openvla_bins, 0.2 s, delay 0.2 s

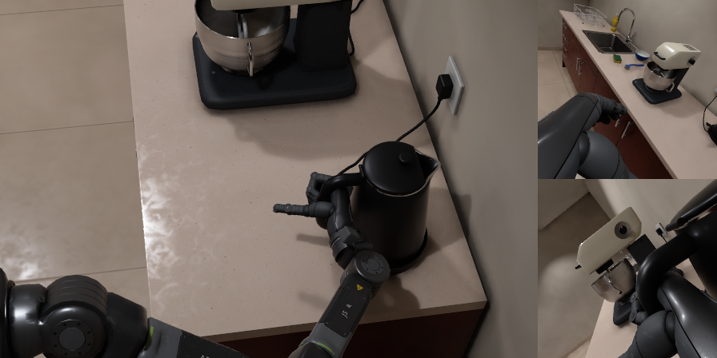R 49 7 1636, -84 -36 40, 50 -80 34, 34, tips 15 -12 123, 21 38 67, 5 35 70, -8 28 69, -16 27 74. L -569 -95 1392, 77 45 44, -9 77 -63, 96, tips 15 12 123, 21 -106 124, 4 -106 125, -13 -107 122, -28 -104 102. Camera 1445, 3 -61 -79

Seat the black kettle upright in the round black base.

128 128 129 128 129 128 98 128 127 128 128 129 128 128 129 129 128 128 128 127 129 128 128 128 128 128 128 128 255 128 128 128 128 128 128 128 128 128 128 128 128 128 128 128
